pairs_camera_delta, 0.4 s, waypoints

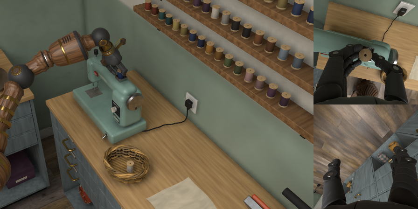R -85 839 1110, -5 77 64, 17 -63 76, 126, tips 0 -75 145, 23 74 147, 0 74 147, -23 74 147. L -165 -151 1724, 26 50 83, 71 48 -51, 28, tips 0 23 145, 23 -17 145, 0 -23 147, -23 -17 146. Camera 2202, 5 -77 -64

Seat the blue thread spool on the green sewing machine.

R: position x=+0 y=-1 z=+1 | L: position x=-2 y=+0 z=+1 rotation rx=+0.0 ry=+0.1 rz=-0.6 grip=+9 thumb thumb_x=+0 thumb_y=+6 thumb_z=+0 index index_x=+0 index_y=-5 index_z=+0 middle middle_x=+0 middle_y=-4 middle_z=+0 ring ring_x=+0 ring_y=-5 ring_z=+0
